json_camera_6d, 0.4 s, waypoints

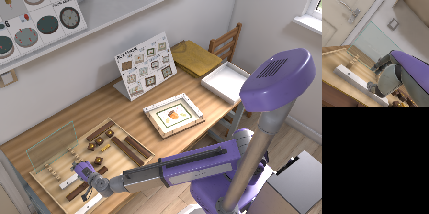R -411 321 1482, -47 26 84, -57 -82 -7, 29, tips 15 25 122, 24 69 123, 6 69 123, -9 31 78, -18 32 70. Base. Camera 1390, 6 -68 -73
{"arm": {"position": [-0.411, 0.321, 1.482], "rotation": [-0.676, 0.508, -0.533, -0.565, -0.822, -0.068], "gripper": 0.029, "thumb": [0.015, 0.025, 0.122], "index": [0.024, 0.069, 0.123], "middle": [0.006, 0.069, 0.123], "ring": [-0.009, 0.031, 0.078], "little": [-0.018, 0.032, 0.070]}, "base": [0.000, 0.000, 0.000]}

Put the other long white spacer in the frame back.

{"arm": {"position": [-0.408, 0.298, 1.457], "rotation": [-0.676, 0.509, -0.533, -0.565, -0.822, -0.068], "gripper": 0.030, "thumb": [0.015, 0.025, 0.122], "index": [0.024, 0.070, 0.123], "middle": [0.006, 0.069, 0.123], "ring": [-0.009, 0.031, 0.078], "little": [-0.018, 0.032, 0.071]}, "base": [0.000, 0.000, 0.000]}
